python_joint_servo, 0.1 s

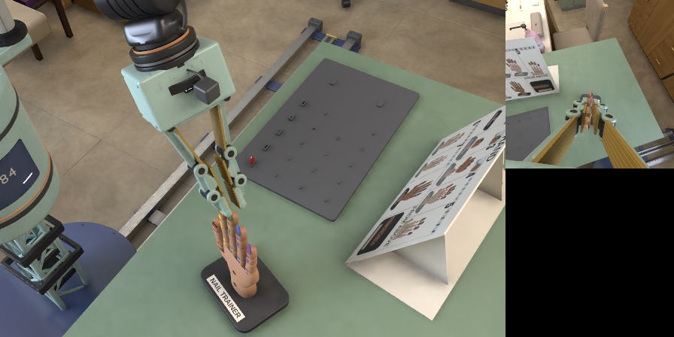R joints -14 24 136 -90 11 125, 650 91 304, 38 -10 -92, -38 -92 -6, 12. Torso joints 235. Base. Camera 972 -275 968, -37 51 -78, 84 55 -5
arm.servo_j([-0.249, 0.412, 2.373, -1.566, 0.192, 2.187])
arm.gripper.move(0.012)
torso.move(0.235)
base.move(0.000, 0.000, 0.000)

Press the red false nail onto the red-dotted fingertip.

arm.servo_j([-0.233, 0.397, 2.365, -1.315, 0.138, 2.033])
